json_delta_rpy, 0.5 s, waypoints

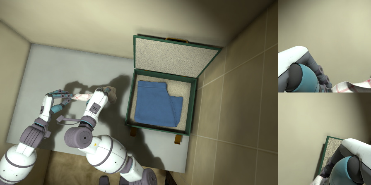R 779 -88 410, 50 -3 -86, 67 -62 41, 0, tips 21 48 155, 30 65 155, 5 61 155. L 772 96 315, 41 -68 -60, -91 -27 -32, 0, tips 18 -53 153, 31 -61 155, 6 -62 154. Base. Camera 629 -265 1330, 15 0 -99, -2 -100 0

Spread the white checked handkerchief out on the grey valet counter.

{"right": {"position": {"x": 0.0, "y": -0.3, "z": 1.6}, "rotation": {"roll": 0.0, "pitch": -0.1, "yaw": 0.0}, "thumb": {"thumb_x": 5.3, "thumb_y": 36.9, "thumb_z": -16.6}, "index": {"index_x": -1.2, "index_y": -24.0, "index_z": -10.7}, "middle": {"middle_x": 1.5, "middle_y": -11.6, "middle_z": -6.6}}, "left": {"position": {"x": 0.1, "y": 0.0, "z": 1.0}, "rotation": {"roll": 0.1, "pitch": -0.2, "yaw": 0.1}, "thumb": {"thumb_x": 6.7, "thumb_y": -30.7, "thumb_z": -13.7}, "index": {"index_x": -3.1, "index_y": 21.6, "index_z": -10.2}, "middle": {"middle_x": 1.1, "middle_y": 9.0, "middle_z": -4.4}}}
